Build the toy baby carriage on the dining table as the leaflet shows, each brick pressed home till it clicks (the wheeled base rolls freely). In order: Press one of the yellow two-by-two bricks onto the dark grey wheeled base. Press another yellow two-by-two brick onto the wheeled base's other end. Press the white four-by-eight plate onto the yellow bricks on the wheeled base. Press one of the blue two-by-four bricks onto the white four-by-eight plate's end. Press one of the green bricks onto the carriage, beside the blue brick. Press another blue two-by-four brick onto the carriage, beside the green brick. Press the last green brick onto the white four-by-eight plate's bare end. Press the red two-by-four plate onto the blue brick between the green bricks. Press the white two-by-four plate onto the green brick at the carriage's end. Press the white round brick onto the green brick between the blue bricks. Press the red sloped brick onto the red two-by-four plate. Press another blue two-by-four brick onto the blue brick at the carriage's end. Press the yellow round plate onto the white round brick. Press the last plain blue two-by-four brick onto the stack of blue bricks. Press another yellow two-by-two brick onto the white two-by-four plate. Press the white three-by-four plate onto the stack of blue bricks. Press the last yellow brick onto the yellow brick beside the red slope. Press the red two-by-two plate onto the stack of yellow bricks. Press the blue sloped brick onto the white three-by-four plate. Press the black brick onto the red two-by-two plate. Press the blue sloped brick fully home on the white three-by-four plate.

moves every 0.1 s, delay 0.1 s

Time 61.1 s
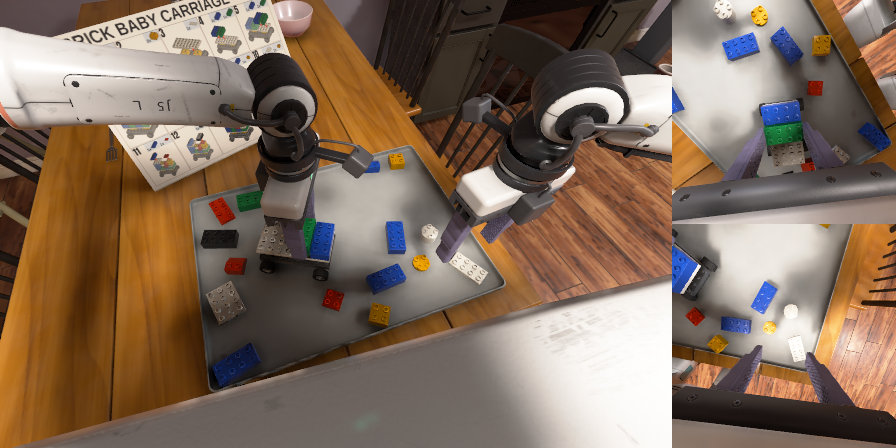C557 R551608310500600500592500540076e622543285 L485613317500600500485500401062e420523287 E486557

L501501500
L502500500
hold
L500502500
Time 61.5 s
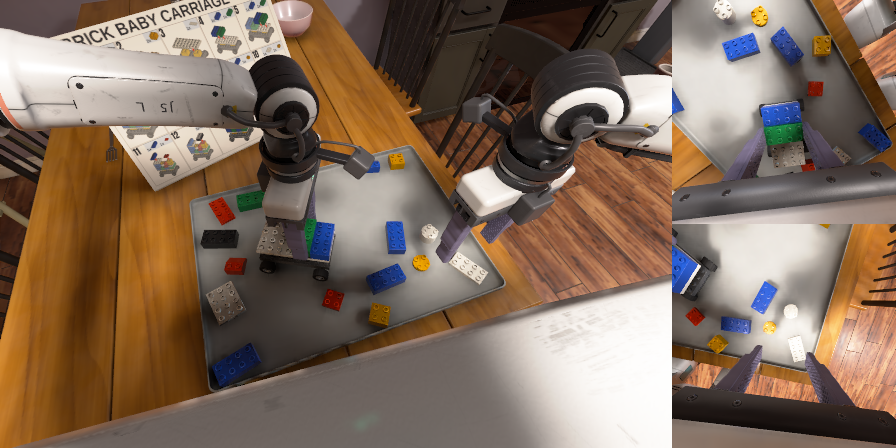C557 R551608310500600500592500540076e622543285 L485613317500600500485500401062e420524288 E486557

L500502500
hold
L500501499
L500502500
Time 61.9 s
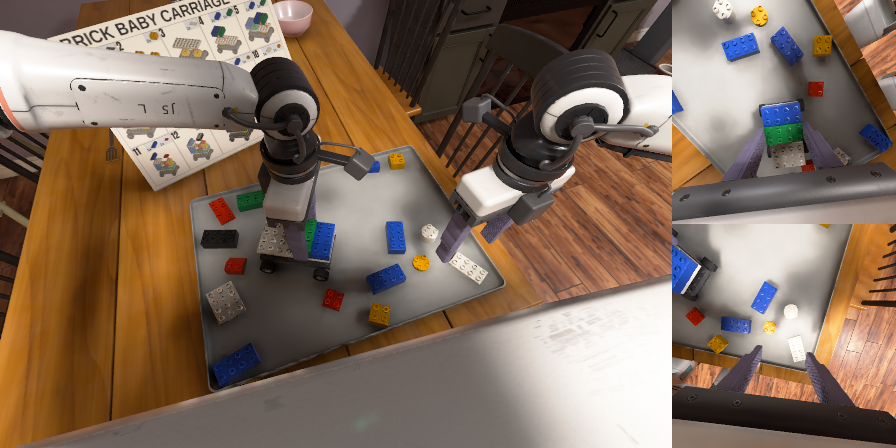C557 R551608310500600500592500540076e622543285 L486613317500600500485500401062e420524288 E486557

L499503500
L499506500
L500509500499500501500
L499512499
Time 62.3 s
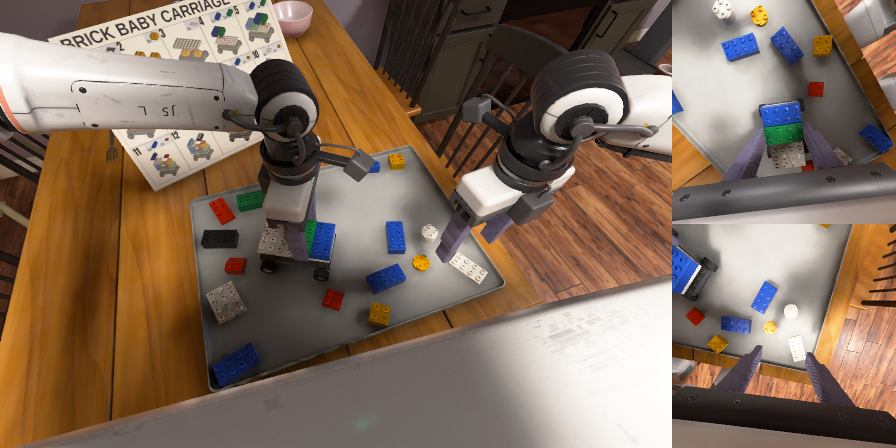C557 R551608310500600501592500540076e622544286 L486614318500600500485500401062e420524288 E486557

L499513499
L498514499
L498511499
L497506500
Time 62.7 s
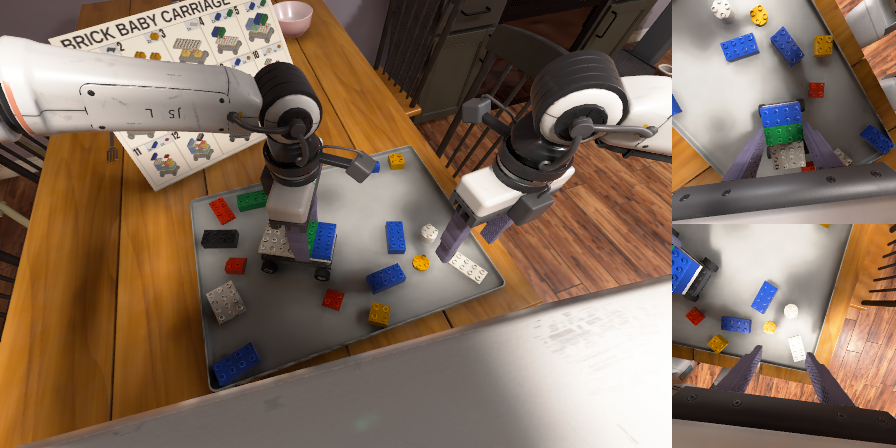C557 R551608310500600501592500540076e622544286 L486615318500600500485500401062e421525288 E486557

L498502500500500500500
L499501500
hold
hold
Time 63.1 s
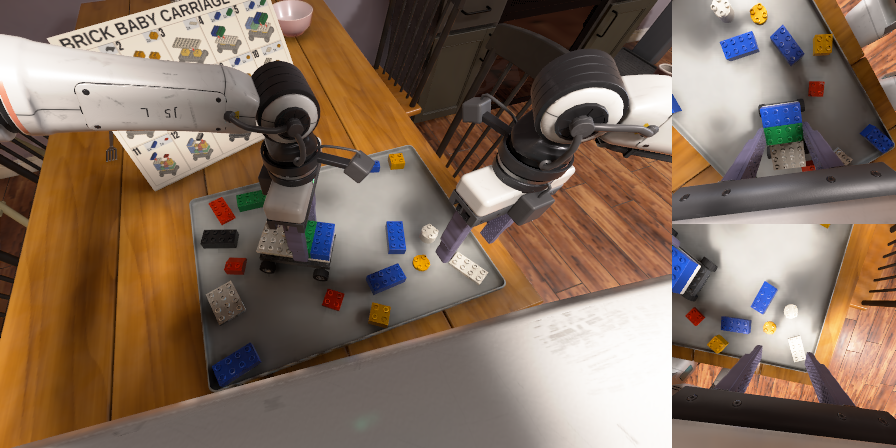C557 R551608310500600500592500540076e622543285 L485614317500600500485500401062e420524288 E486557

hold
L500500500500500500514
hold
hold
